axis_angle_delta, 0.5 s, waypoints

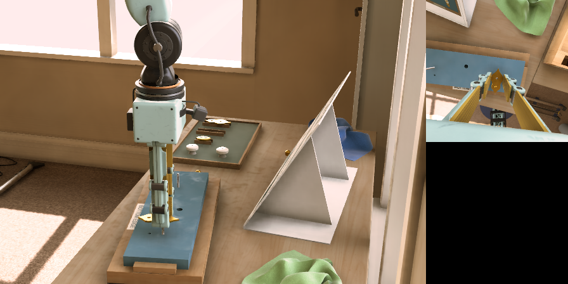R 583 -24 105, 0 0 -100, -20 -98 0, 37. Base. Camera 558 -1182 705, 10 92 -37, 99 -10 1

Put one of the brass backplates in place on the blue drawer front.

position: 0.0 0.0 -1.1; rotation: -0.53 -0.81 0.24 0.2; gripper: 2.7
base: 0.0 0.0 0.0
